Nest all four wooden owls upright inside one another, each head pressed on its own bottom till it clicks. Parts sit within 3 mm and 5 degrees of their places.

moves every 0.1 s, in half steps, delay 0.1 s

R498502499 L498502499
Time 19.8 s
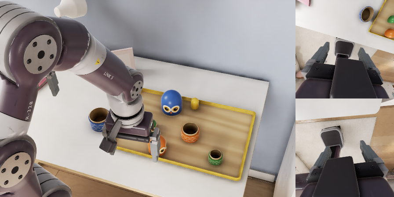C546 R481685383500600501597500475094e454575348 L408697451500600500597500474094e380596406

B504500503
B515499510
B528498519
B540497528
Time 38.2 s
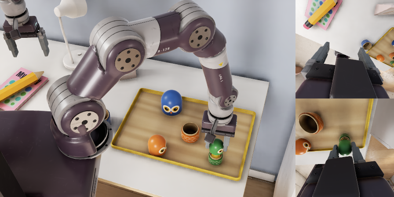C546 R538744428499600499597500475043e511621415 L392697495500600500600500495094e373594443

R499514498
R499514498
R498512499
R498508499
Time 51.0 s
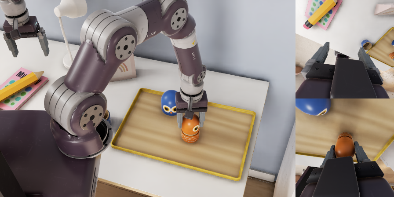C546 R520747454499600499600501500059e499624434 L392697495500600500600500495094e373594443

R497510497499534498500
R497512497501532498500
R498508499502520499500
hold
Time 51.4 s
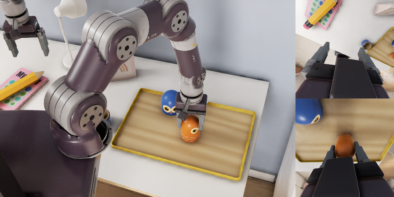C546 R520748454499600499597501477059e499626434 L392697495500600500600500495094e373594443

R498508499500502500500
hold
hold
R497498497
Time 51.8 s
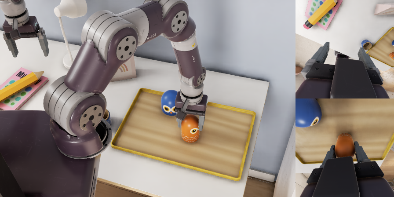C546 R520748454499600499597501475059e499626434 L392697495500600500600500495094e373594443

R493486498
R480468502
R458458505
R433462512
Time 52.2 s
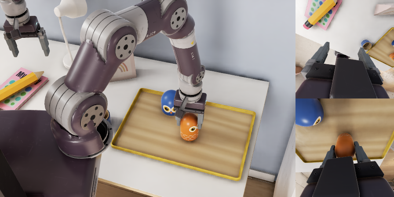C546 R517744455499600500597500475059e495620434 L392697495500600500600500495094e373594443

R413472516
R404480520
R402484521
R402488519
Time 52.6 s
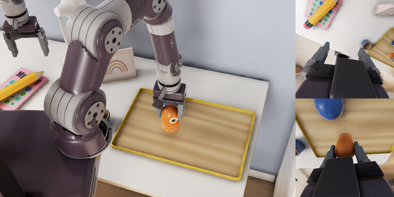C546 R499738460500600499597500475059e482613439 L392697495500600500600500495094e373594443

R398488520
R400488520
R400490522
R398490520
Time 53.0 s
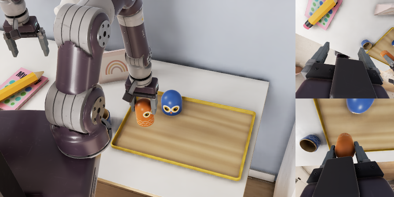C546 R480735464500600500597500475059e471611443 L392697495500600500600500495094e373594443

R400488522
R400488522
R400492522
R414496518
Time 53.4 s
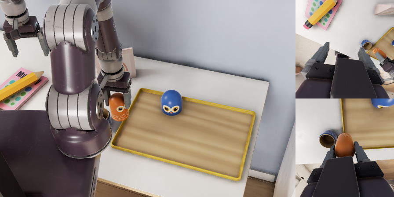C546 R455733470499600500597501475059e450609446 L392697495500600500600500495094e373594443

R430502515
R453506509500500500500
R474506505
R488504501
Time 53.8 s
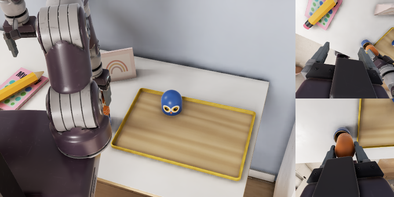C546 R442733473499600499597501475059e443610447 L392697495500600500600500495094e373594443

R494502500
R496502499
hold
hold
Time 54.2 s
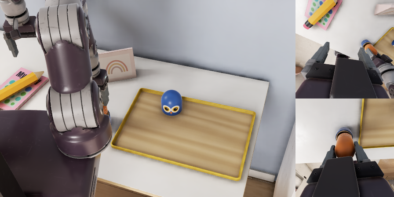C546 R441734474499600499597501475059e442611447 L392697495500600500600500495094e373594443

hold
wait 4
R497508497
R495516497
R495528497
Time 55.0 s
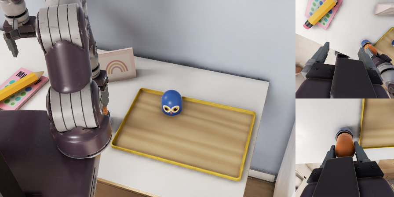C546 R441735474499600499597501475059e442612448 L392697495500600500600500495094e373594443

R495538497
R497544497
R497544497
R498534499
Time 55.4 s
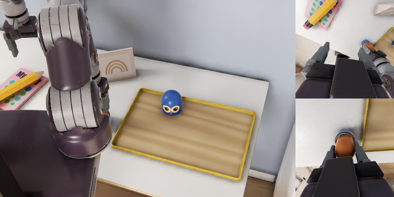C546 R440745474499600499597501475059e441620451 L392697495500600500600500495094e373594443

R498520499
R499510496
R499506496
hold
